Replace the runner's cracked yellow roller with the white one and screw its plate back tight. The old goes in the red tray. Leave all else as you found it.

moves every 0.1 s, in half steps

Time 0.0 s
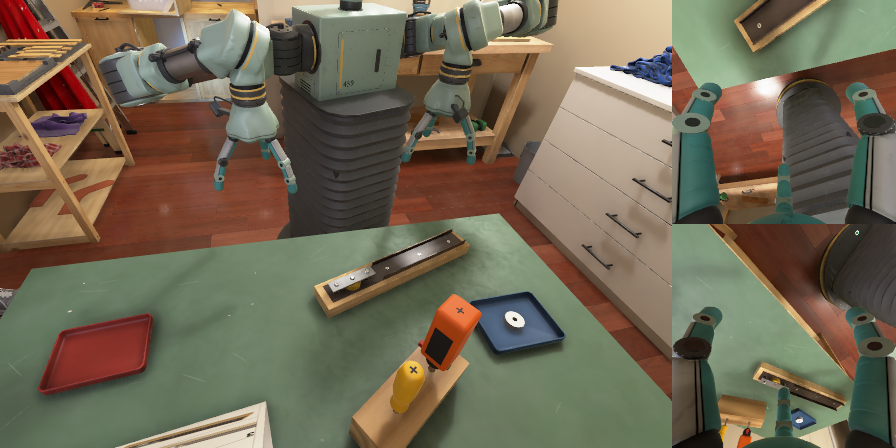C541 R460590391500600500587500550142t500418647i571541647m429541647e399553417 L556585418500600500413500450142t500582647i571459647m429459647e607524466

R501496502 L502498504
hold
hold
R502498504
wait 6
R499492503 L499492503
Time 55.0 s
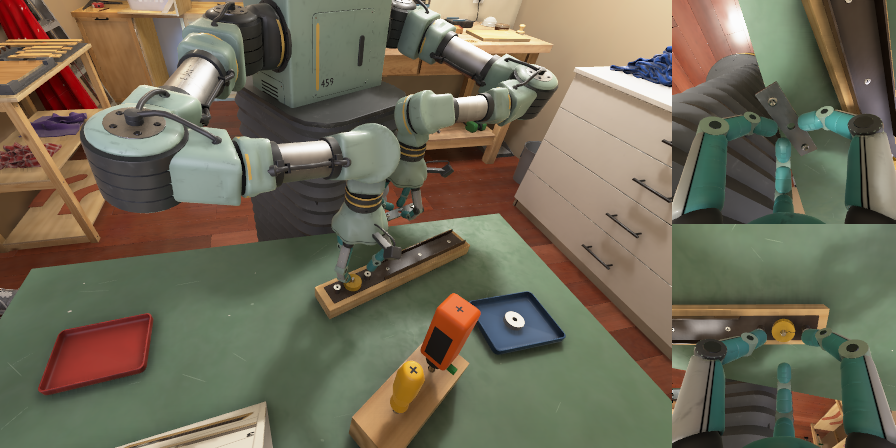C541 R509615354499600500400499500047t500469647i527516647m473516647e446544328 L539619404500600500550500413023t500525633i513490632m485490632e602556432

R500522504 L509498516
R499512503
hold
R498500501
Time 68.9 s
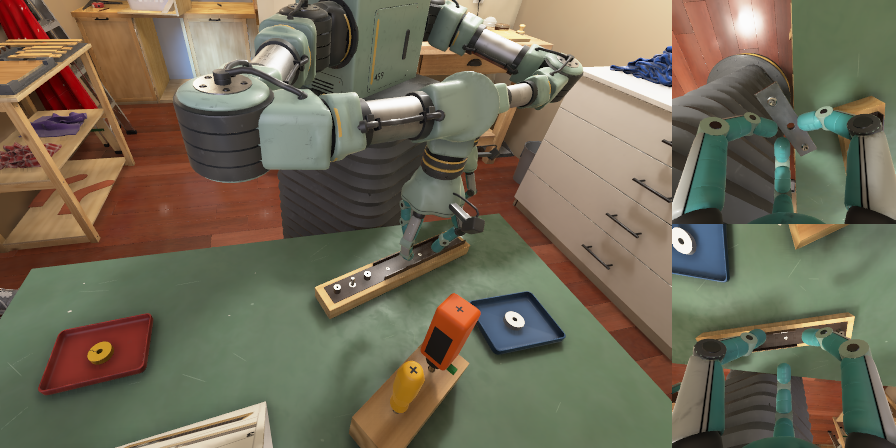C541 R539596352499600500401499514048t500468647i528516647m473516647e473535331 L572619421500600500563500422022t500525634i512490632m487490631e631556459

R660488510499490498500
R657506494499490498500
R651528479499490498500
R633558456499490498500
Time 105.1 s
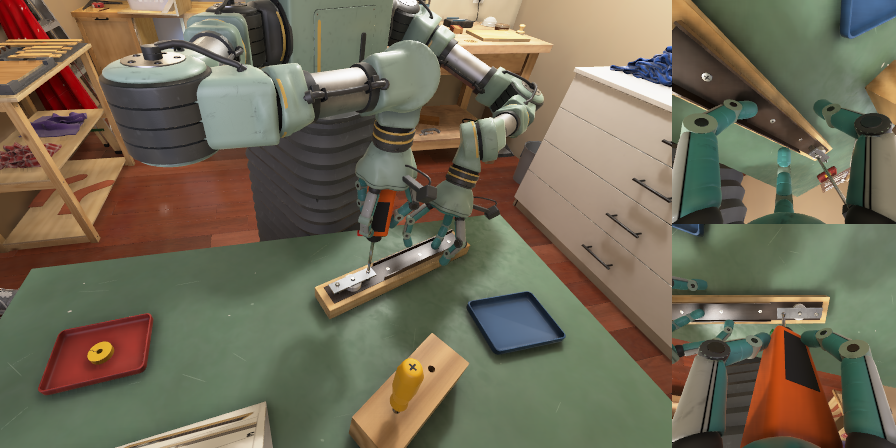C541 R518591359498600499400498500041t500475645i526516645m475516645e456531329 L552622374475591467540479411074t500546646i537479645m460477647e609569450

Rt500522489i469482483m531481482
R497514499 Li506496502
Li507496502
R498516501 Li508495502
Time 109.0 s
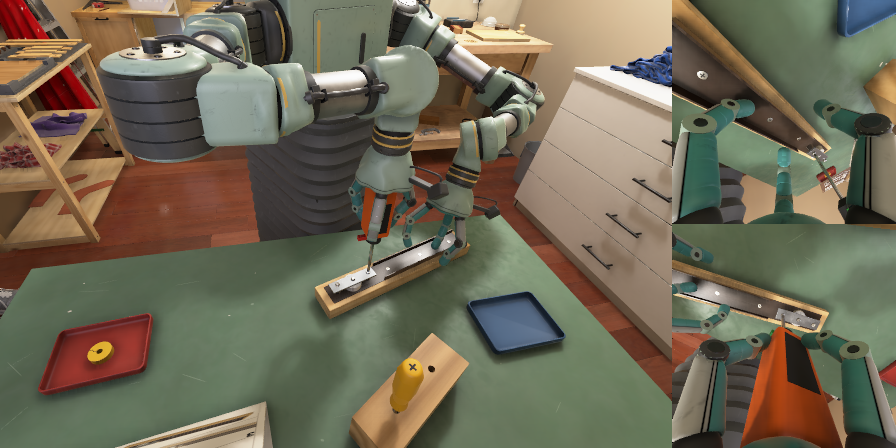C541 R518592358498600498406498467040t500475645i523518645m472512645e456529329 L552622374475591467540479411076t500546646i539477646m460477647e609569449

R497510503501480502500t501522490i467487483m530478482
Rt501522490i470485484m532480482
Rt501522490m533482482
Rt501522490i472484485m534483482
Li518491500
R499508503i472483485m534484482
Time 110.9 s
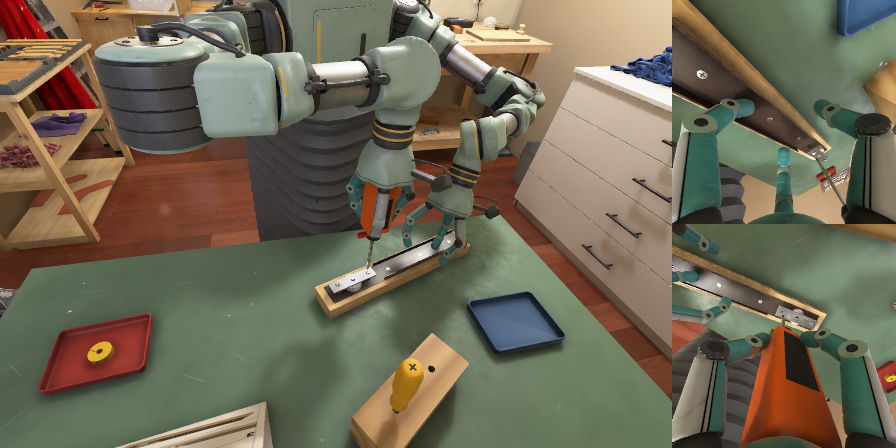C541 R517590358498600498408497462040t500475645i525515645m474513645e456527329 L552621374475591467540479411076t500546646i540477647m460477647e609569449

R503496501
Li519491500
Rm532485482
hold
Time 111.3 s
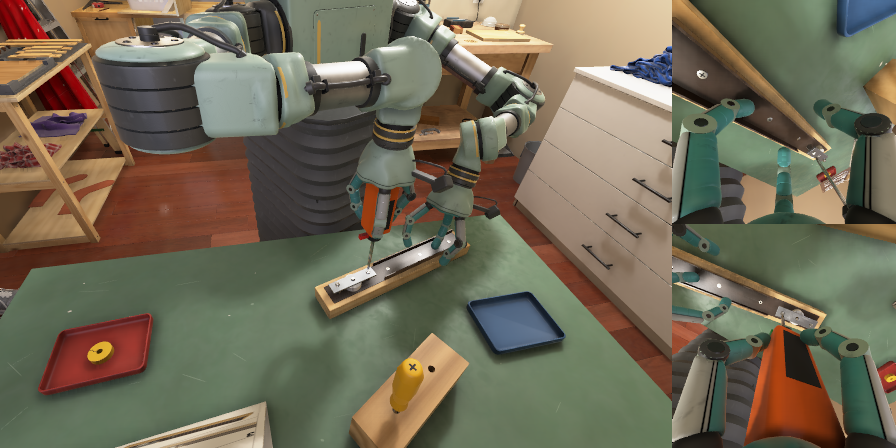C541 R517590358498600498408497462040t500475645i527514646m476515645e456527329 L552621374475591467540479411076t500546646i540477647m460477647e609569449

Ri467483481
hold
hold
R499484503499500498500
R494472500
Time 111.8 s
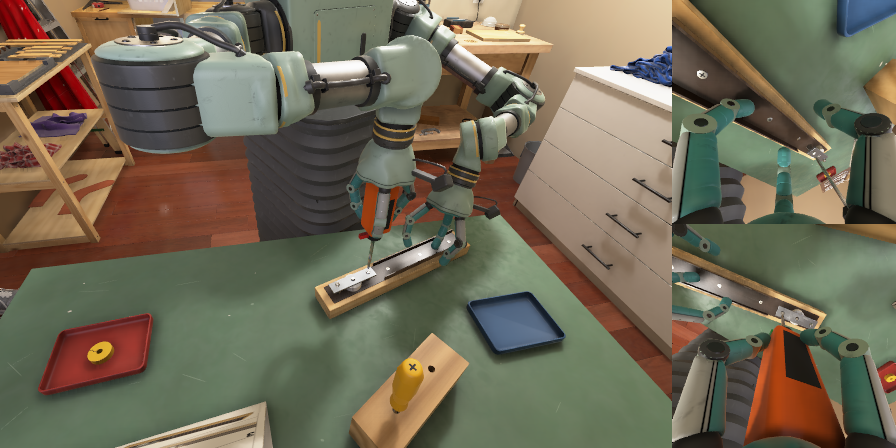C541 R517589358498600498408498462040t500475645i527514646m475515645e456527329 L552621374475591467540479411076t500546646i540477647m460477647e609569449

R476466488497500499500
R453472476497500499500
R434484466
R430494462
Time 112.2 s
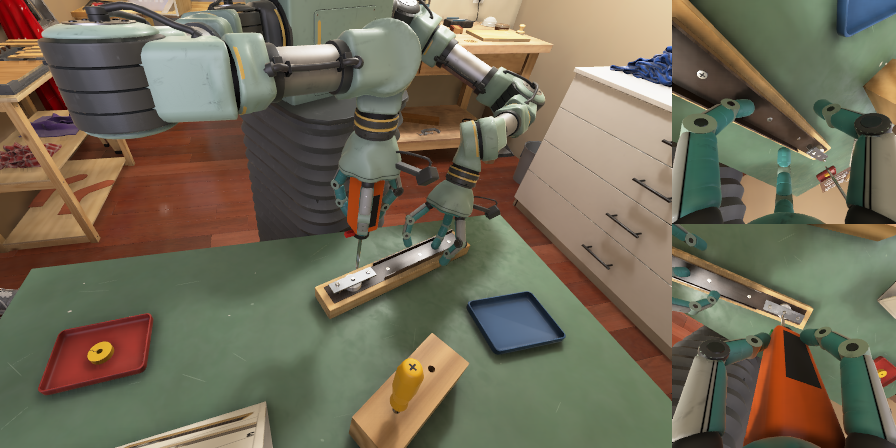C541 R509585354499600497408498462040t500475645i527514646m475514645e447524329 L552621374475591467540479411076t500546646i540477647m460477647e609569449

R445504471i467484481
R466510481
R484510493
R492506497
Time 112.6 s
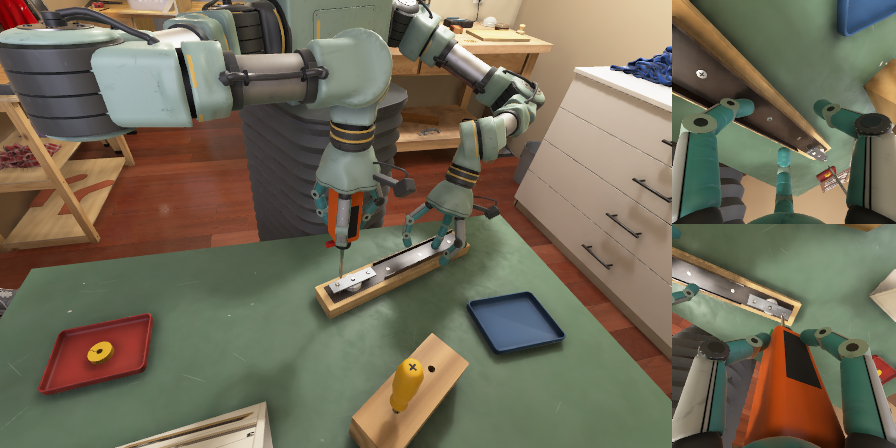C541 R503587350499600497408498462040t500475645i527514646m475514645e437525330 L552621374475591467540479411076t500546646i540477647m460477647e609569449

R496502500
hold
hold
R501496502
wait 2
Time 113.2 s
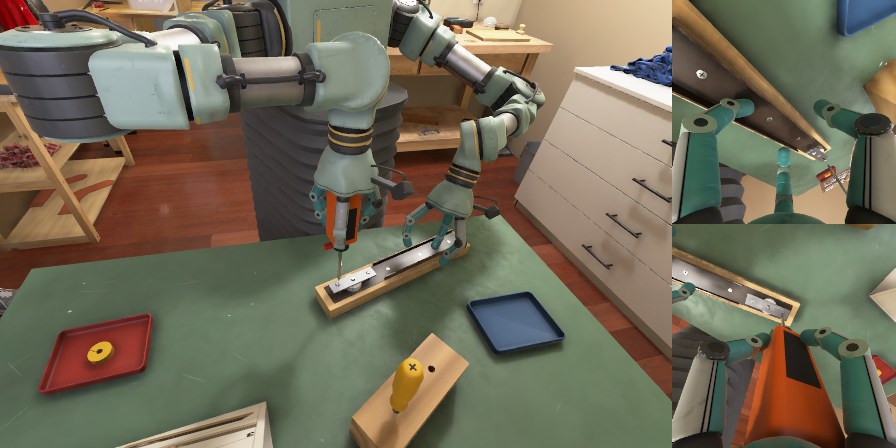C541 R502588349499600497408498462040t500475645i527514646m475514645e436526330 L552621374475591467540479411076t500546646i540477647m460477647e609569449

hold
hold
Li518492499
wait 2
R502508504 Li518492500
R500518504
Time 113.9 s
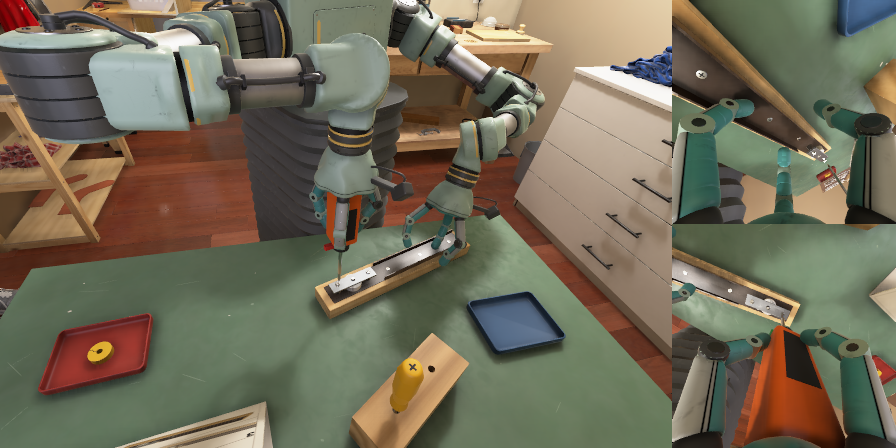C541 R502589349499600497408498462040t500475645i527514646m475514645e436526330 L552622374475591467540479411076t500546646i540477646m460477647e609569449

R500526504
R501524502498500501500
Li518492501
R501514502
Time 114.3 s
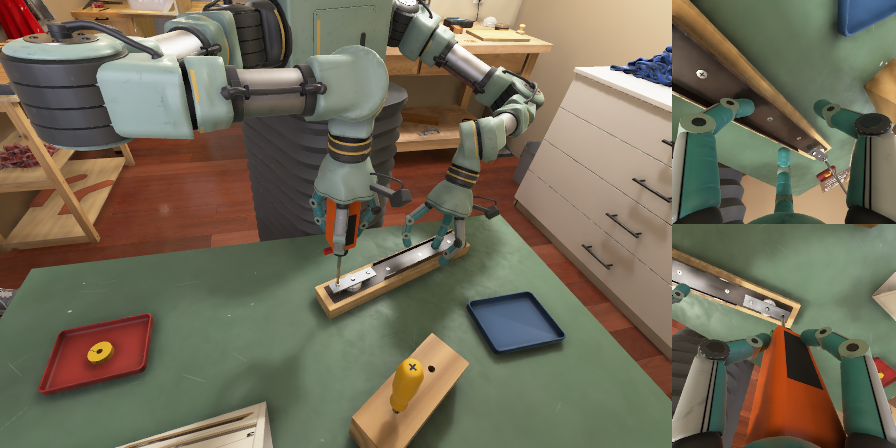C541 R502591350499600496408497462040t500476644i527514646m476515645e437527330 L552622374475591467540479411076t500546646i541477646m460477647e609569449

hold
Rt500521490i466484481 Li517491501
hold
R499514503 Li517491501
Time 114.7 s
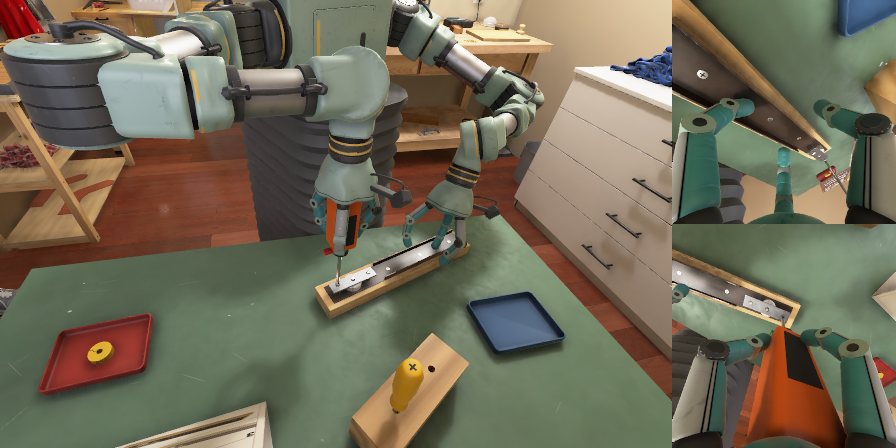C541 R502591349498600496408497462040t500476644i527515646m476515645e437528330 L552621374475591467540479411076t500546646i540477646m460477647e609569449

R499514503
Ri468482482m530482483 Li517491501
hold
R499514503
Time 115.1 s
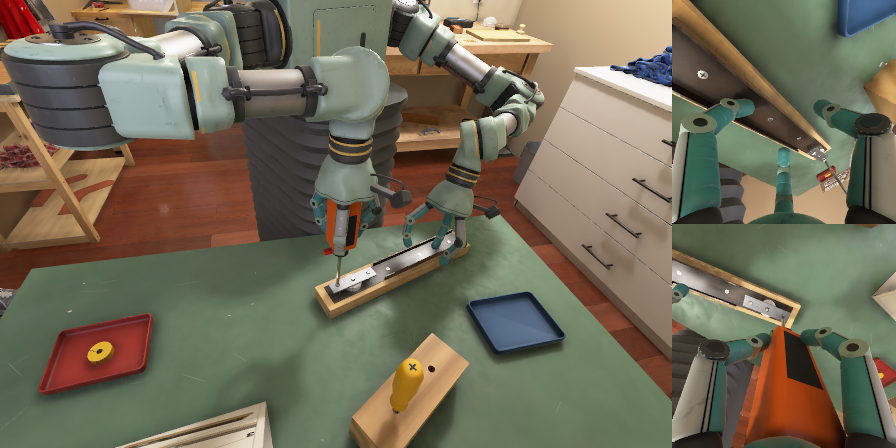C541 R502591349498600496408497462040t500476644i527514645m475514645e437528330 L552621374475591467540479411076t500546646i540477646m460477647e609569449

hold
R499514503
hold
hold
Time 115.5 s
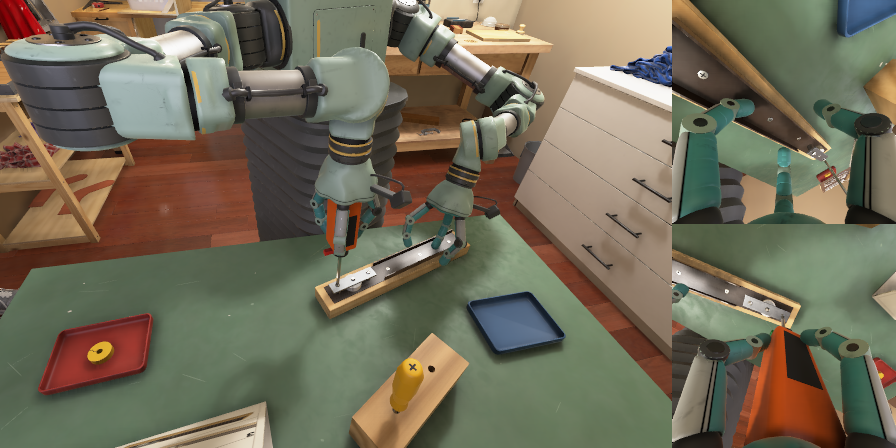C541 R502591350498600496408497462040t500476644i527514645m475514645e437528330 L552621374475591467540479411076t500546646i540477646m460477647e609569449

R498514501
hold
R498514501
R499514503
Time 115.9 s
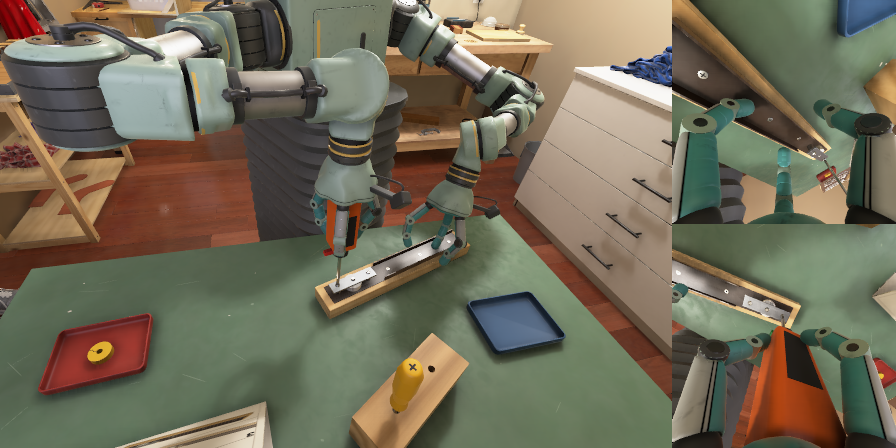C541 R502592349499600496408497462040t500476644i527514645m475514645e437528330 L552621374475591467540479411076t500546646i540477646m460477647e609569449

hold
hold
hold
hold
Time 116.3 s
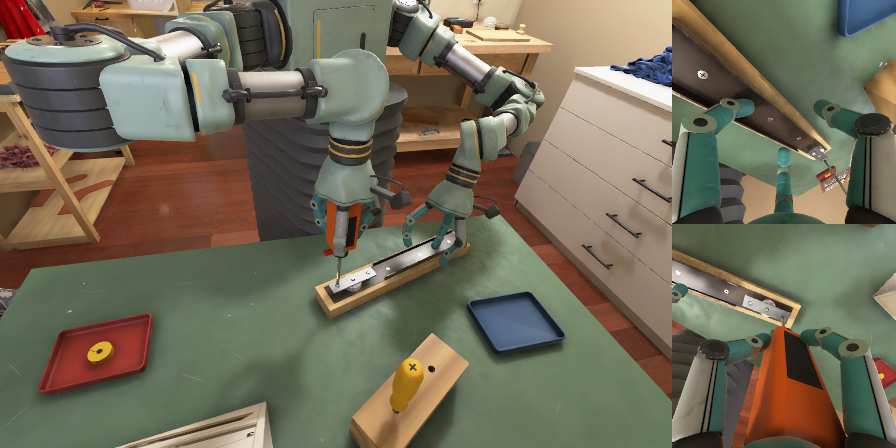C541 R502592349498600496408497462040t500476644i527514645m475514645e437528330 L552621374475591467540479411076t500546646i540477646m460477647e609569449

hold
hold
hold
Li517490501
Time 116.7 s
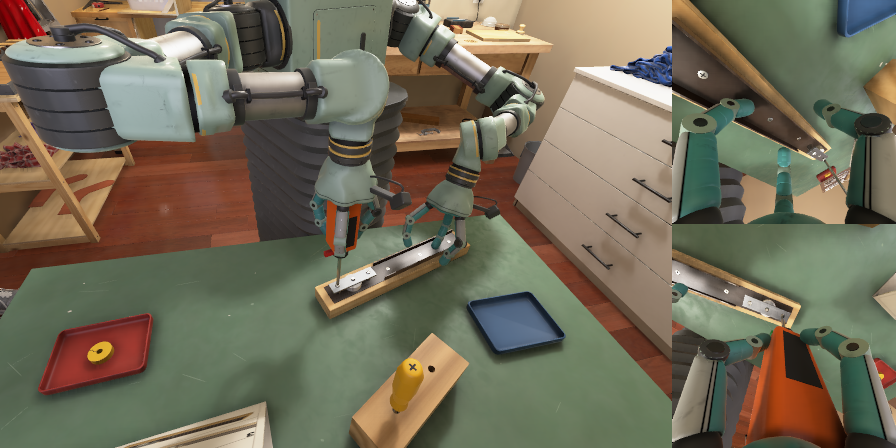C541 R502592350498600496408497461040t500476644i528513645m477516645e437528330 L552621374475591467540479411076t500546646i540477646m460477647e609569449

hold
Ri465487482m527478483
hold
Ri463489482m525476483
hold
Ri463490482m524475483
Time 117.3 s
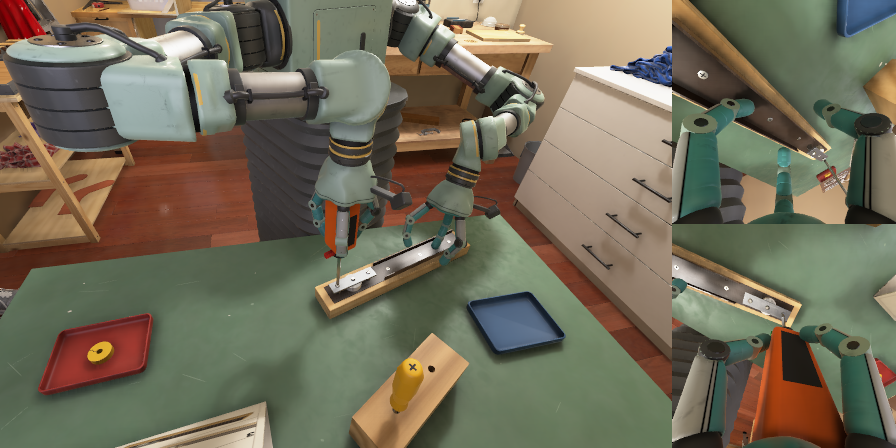C541 R502592350498600497409497459040t500476644i530511645m479518645e437528330 L552621374475591467540479411076t500546646i540477647m460477647e609569449

hold
Ri462491482m524474483
hold
R500510500499504498500
R500510500499486498500i461492482m523473483
R500510500499468498500
R500510500499456498500
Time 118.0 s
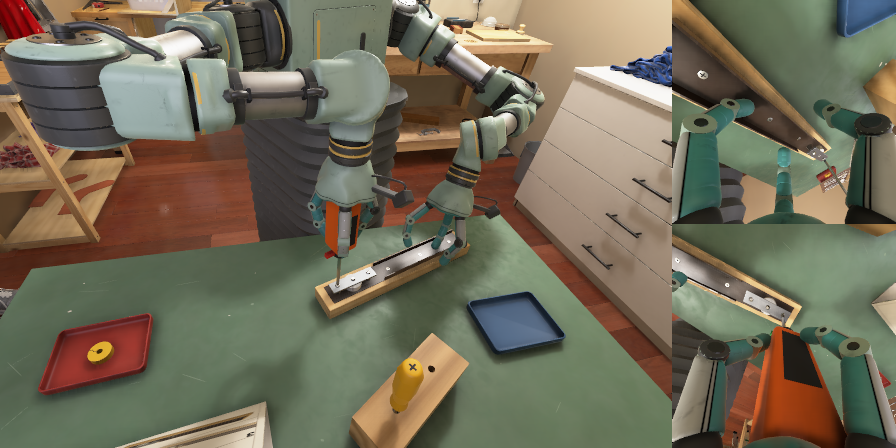C541 R502592350498600497413497451040t500476644i528513646m477515645e437527330 L552621374475591467540479411076t500546646i540477647m460477647e609569449

R498510501500456500500 Li517491500
R499510503500470500500
Ri468486482m530479482
Ri470484483m532481481
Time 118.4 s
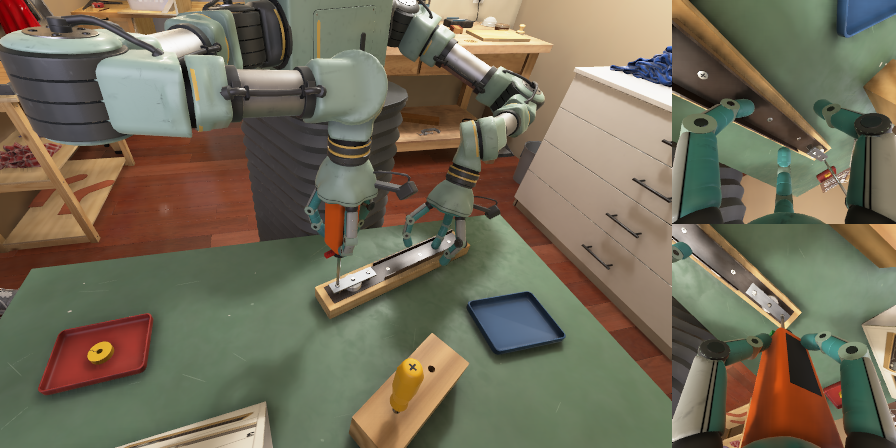C541 R502592349499600496426497433040t500476644i522518645m471511645e437526330 L552621374475591467540479411076t500546646i540477647m460477647e609569449

Ri472484484m533482482
Ri472483484m534483482
hold
R498504501
R500498500i472483484m534484481
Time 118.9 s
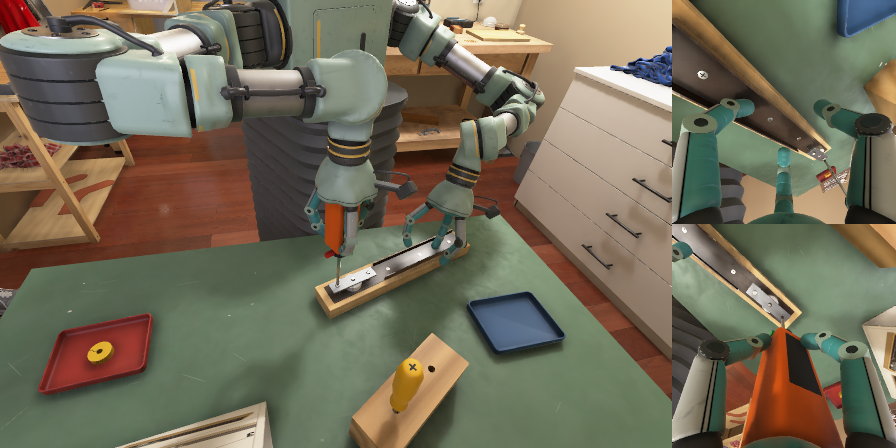C541 R502592350499600496425497433039t500476644i523517645m472511645e436526330 L552621374475591467540479411076t500546646i540477647m460477647e609569449

R500492500
R501488502
R502484504i472482484
R502482504m534485481 Li516492500
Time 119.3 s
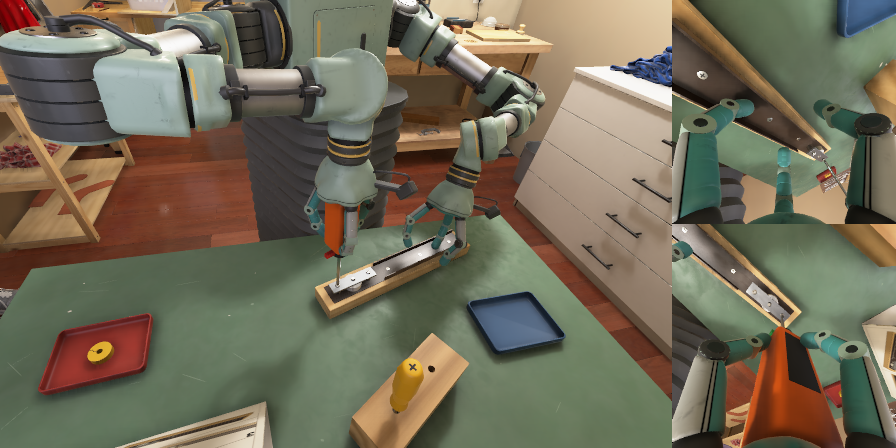C541 R502591349499600497425497434040t500475645i524516645m472512645e436526330 L552621374475591467540479411077t500546646i540476647m460477647e609569449

R502484504
hold
Ri472481483m535485481
hold
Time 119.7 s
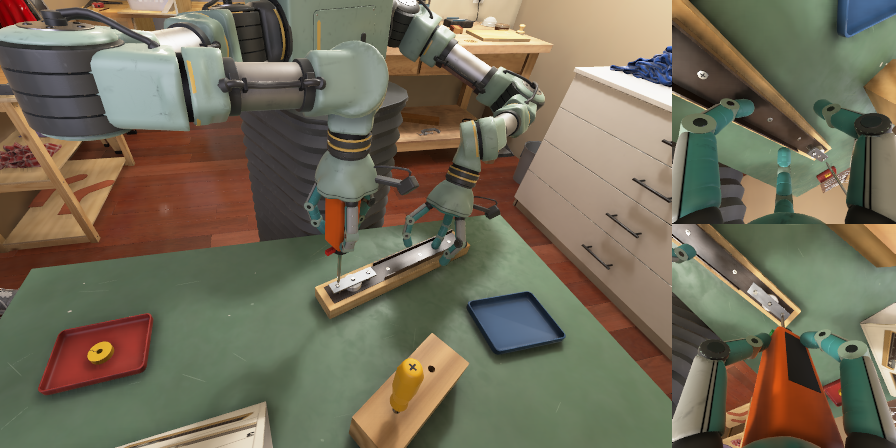C541 R502590349499600496425497434040t500475645i524515645m473512645e436525330 L552621374475591467540479411076t500546646i540477646m460477647e609569449

hold
R499478503
R499462503t500522489m533485481
R501462502 Li516492501
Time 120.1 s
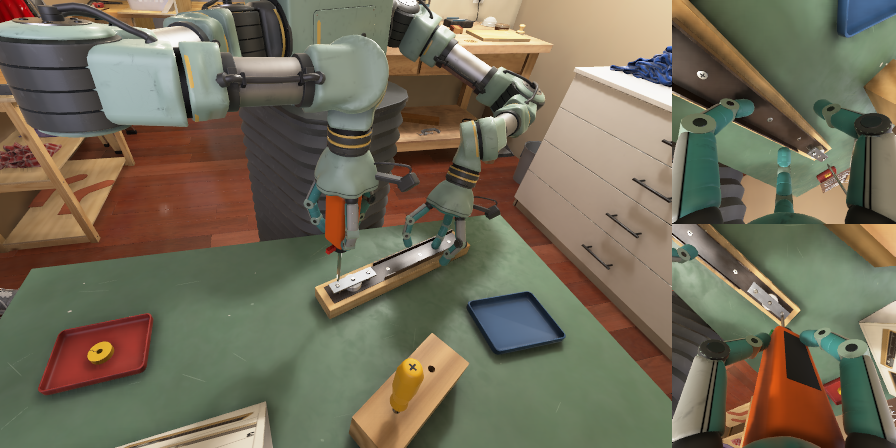C541 R502587349499600496425497434040t500475645i526514646m474513645e436524330 L552621374475591467540479411076t500546646i540477646m460477647e609569449

R502478504
hold
hold
hold
R509478494500508500500 L502488506
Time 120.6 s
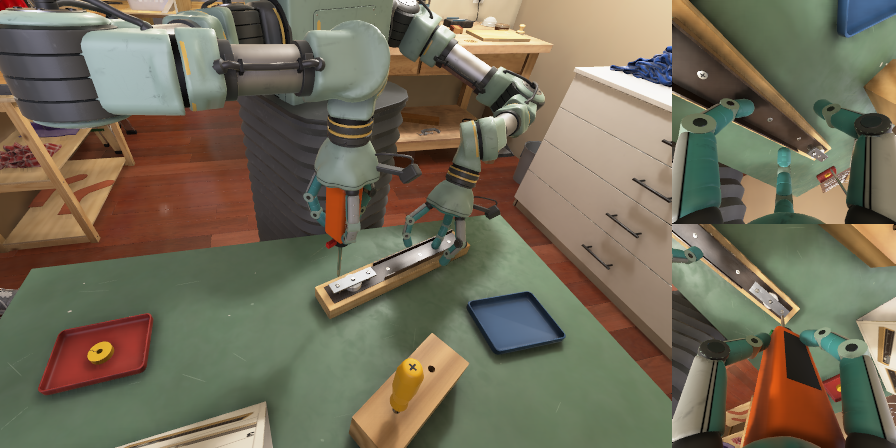C541 R502585349499600496425497434040t500475645i526514646m474513645e436522330 L552621374475591467540479411076t500546646i540477646m460477647e609569449

R518462482500520500500 L502464506
R537454459500544500500 L502438504
R551462440500564500500m533486482 L501420502i499500500
R563470427502578499500 L499422503i488506499
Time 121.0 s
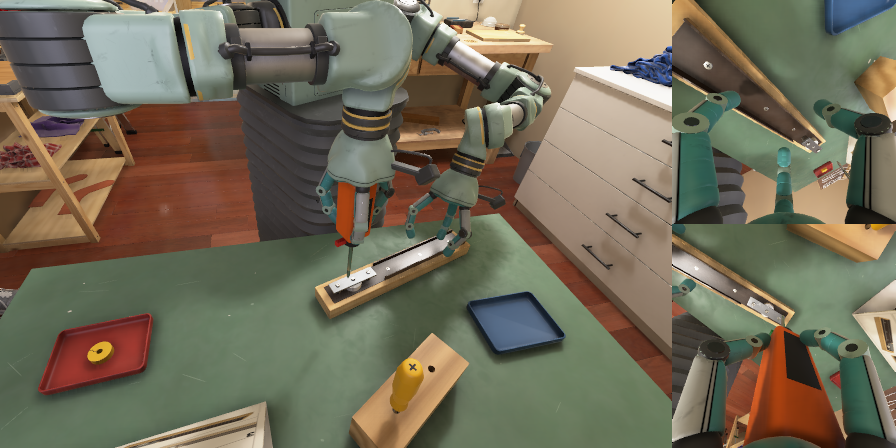C541 R507579343498600497412497452040t500475645i526514646m475513645e440520330 L552613374474591467541479411087t500546646i554469648m460477647e611564448

R568476423499584498500 L499434503i486507499
R567478421499586498500 L498460505
R567480421498586501500 L500480504i495503500
R567480421500586500500
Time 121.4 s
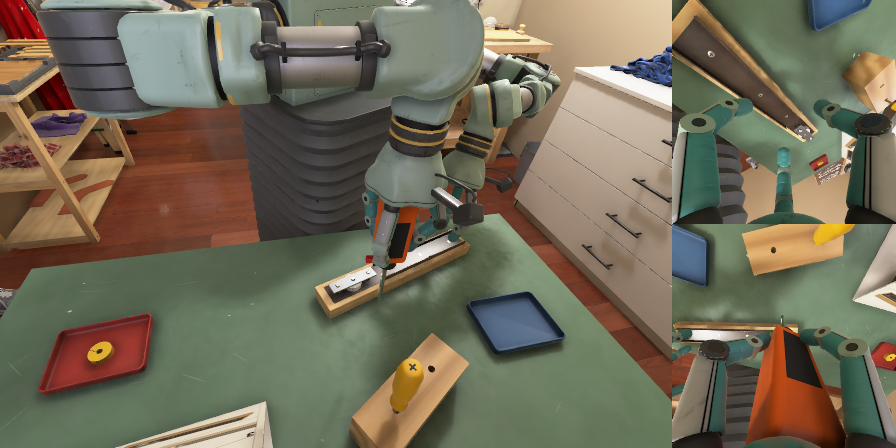C541 R519576328498600499400498503040t500475645i527513646m476514645e450519330 L552605374474591467541479411077t500546646i541476647m460477647e612559447

R570480422498584501500
R570480422498584501500
R566486423498582501500
R555510434498572501500
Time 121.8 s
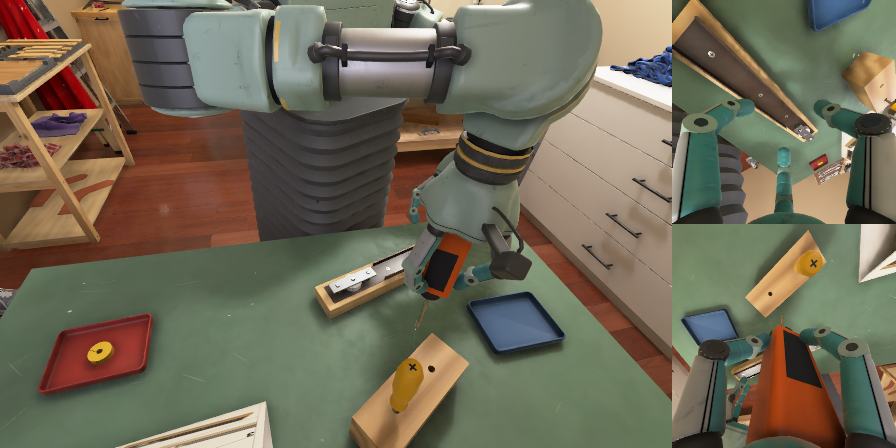C541 R532573314497600501415497553040t500475645i527513646m476514645e465518331 L552605374474591467541479411076t500546647i540477647m460477647e612559447

R542536450498556501500
R525546470498532501500
R511542489497514499500
R502526499497504499500
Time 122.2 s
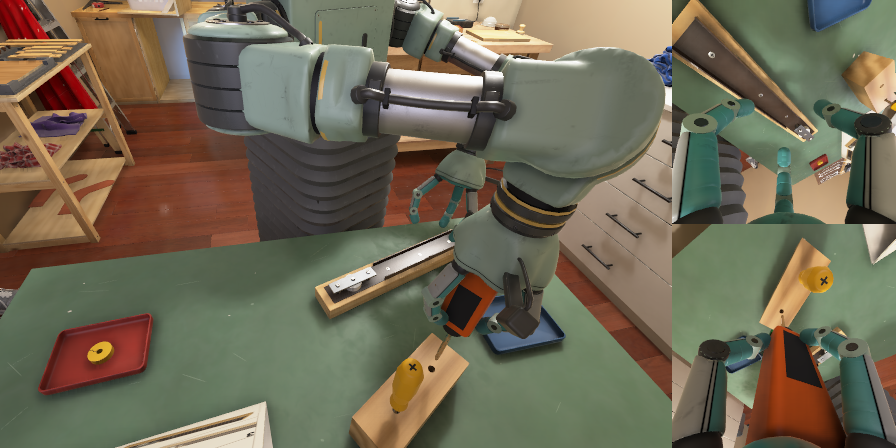C541 R538581306496600502432496573040t500475645i527513646m476514645e474524332 L552605374474591467541479411076t500546647i540477647m460477647e612559447

R499516503i468484482m531484482
R499506503
R499504503
hold
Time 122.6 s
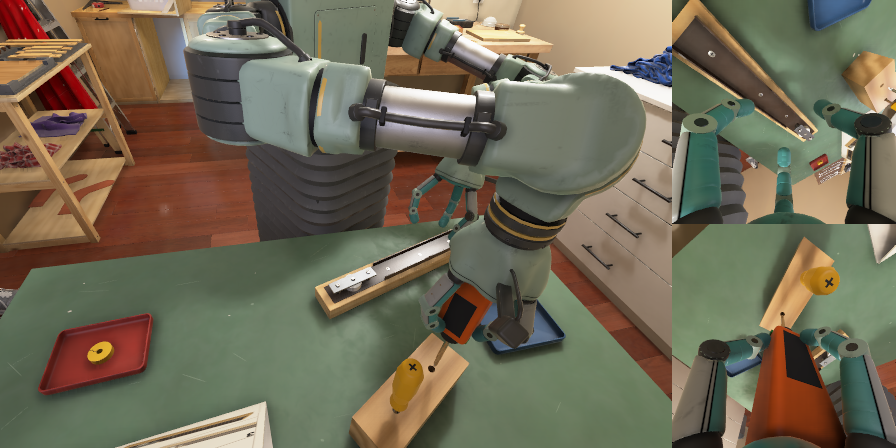C541 R538583306496600501432497573040t500475645i527513646m475514645e474525332 L552605374474591467541479411076t500546647i540477647m460477647e612559447

hold
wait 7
R498494505
hold
hold
